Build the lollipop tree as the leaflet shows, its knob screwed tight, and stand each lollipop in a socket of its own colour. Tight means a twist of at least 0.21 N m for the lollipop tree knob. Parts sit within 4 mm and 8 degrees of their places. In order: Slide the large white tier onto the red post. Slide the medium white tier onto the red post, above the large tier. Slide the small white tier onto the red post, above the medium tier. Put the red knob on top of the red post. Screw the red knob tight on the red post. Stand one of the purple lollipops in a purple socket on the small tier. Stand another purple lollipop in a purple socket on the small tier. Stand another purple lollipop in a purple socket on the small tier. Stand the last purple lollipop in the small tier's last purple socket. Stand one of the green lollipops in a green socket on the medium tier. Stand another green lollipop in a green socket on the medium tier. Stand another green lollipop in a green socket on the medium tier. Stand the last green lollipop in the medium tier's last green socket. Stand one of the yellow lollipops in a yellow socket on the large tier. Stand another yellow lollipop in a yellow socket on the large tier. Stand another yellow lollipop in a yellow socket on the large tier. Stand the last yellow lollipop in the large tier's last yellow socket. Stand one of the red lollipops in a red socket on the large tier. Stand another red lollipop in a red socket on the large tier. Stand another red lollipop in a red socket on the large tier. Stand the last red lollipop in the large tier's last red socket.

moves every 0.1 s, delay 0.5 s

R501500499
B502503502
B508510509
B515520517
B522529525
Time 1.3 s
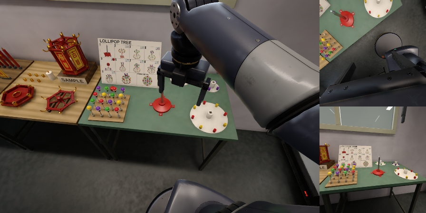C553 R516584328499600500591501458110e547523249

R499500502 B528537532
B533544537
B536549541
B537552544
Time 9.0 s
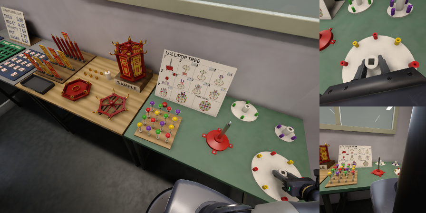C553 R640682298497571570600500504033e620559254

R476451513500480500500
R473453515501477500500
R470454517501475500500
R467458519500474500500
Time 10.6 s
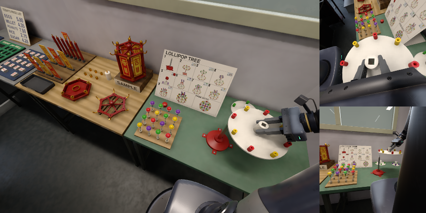C553 R593624327434571525535500593033e580532269

hold
hold
hold
hold
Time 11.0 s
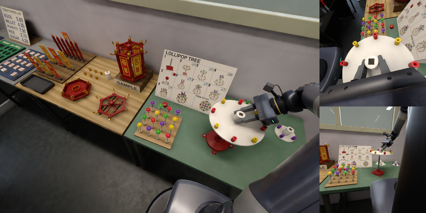C553 R578628338431571512517500598033e577534278

hold
hold
hold
R501505498
R501511497
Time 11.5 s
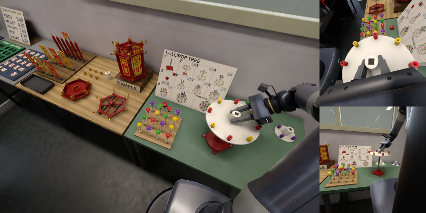C553 R577629340430571512517500599033e577535281

R500516498
R500519499
R500525499
R500531499
R500537499
R500539499
R500541499
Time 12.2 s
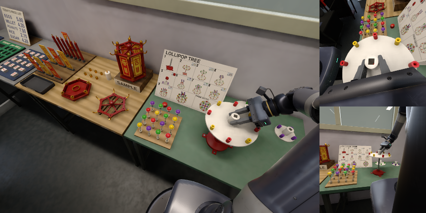C553 R577634339430570512517500599033e578537283

R501541498
R501539498
R500534498
R500524498
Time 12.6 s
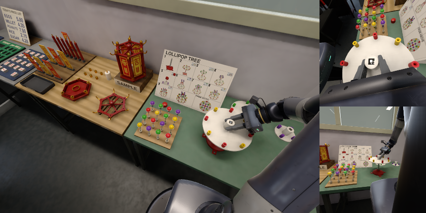C553 R577648339430570512517500599033e584542289

R500513498
R500505498
hold
hold
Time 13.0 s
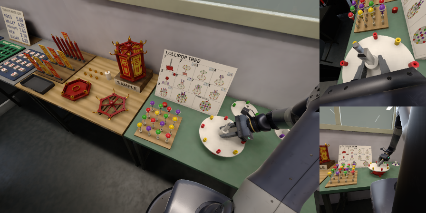C553 R577666339430570512517500599033e591552297

R500501498500500500520
hold
R500500499
hold
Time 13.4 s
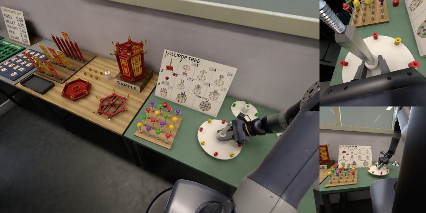C553 R577673339430571512517500599033e593557301

hold
hold
R505494499
R513486497
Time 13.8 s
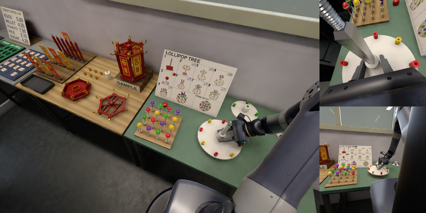C553 R577674339430571512517500599047e593557301

R521478496500501500500
R526474497500504500500
R533475503500509500500
R540477512500514500500
R545482523500519500500
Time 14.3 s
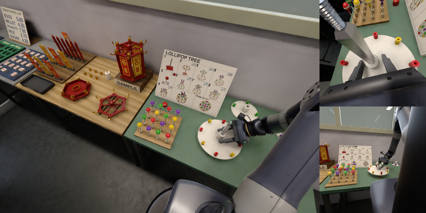C553 R578673339430571512517500599053e593557300

R545490534500522500500
R543499543500525500500
R541504548500527500500
R538507550500527500500
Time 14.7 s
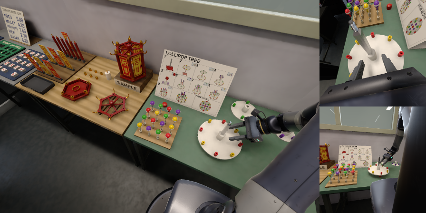C553 R589663339431571517524500597053e595553293

R535509551500526499500
R533511551501524499500
R531513550501520499500
R525515543500515499500
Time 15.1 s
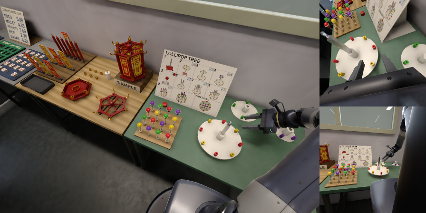C553 R608658353440571537553500585053e600556292

R518515531500509499500
R509511518
R503505507
R500501501501501500500
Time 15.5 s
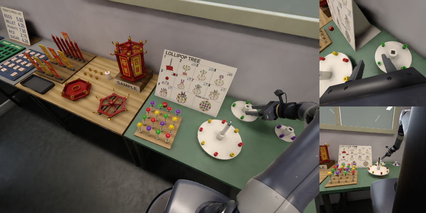C553 R625662375458571557581501559053e604564298

hold
hold
R498512502
R497525504
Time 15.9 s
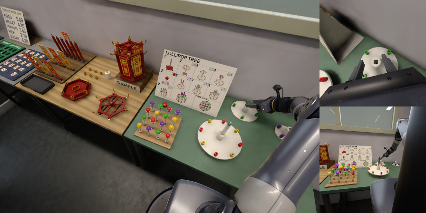C553 R633667389467571562588501547053e606575304

R497527504
R499521502
R499516501
R499511500500500500468
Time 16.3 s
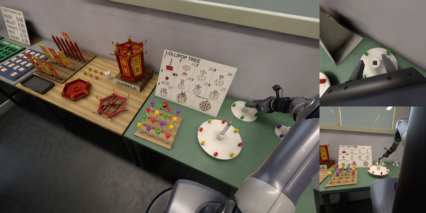C553 R633668389467571563589500546053e606575304

R499505499
hold
hold
hold
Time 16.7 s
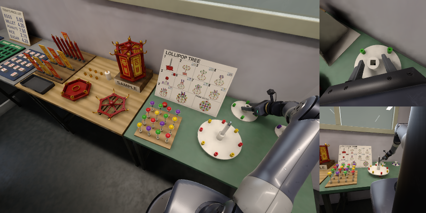C553 R632678391467571563589500546053e607582307

hold
R500497499
R499484499500499500500
R499469497500498500500
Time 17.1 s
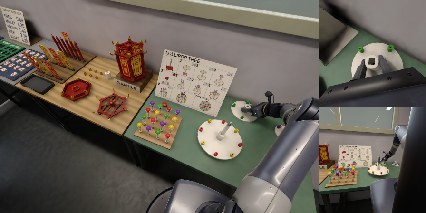C553 R632682391467571563589500546034e608585308

R496456489500494500500
R492449480500490500500
R488447471500486500500
R484451466500484500500
R479454463500482500500
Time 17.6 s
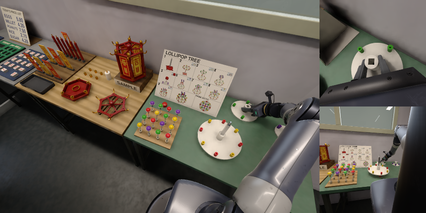C553 R632679391467571562589501546033e607583307

R475456461500480501500
R471459460500479501500
R467462459500478501500
R462466459500478500500
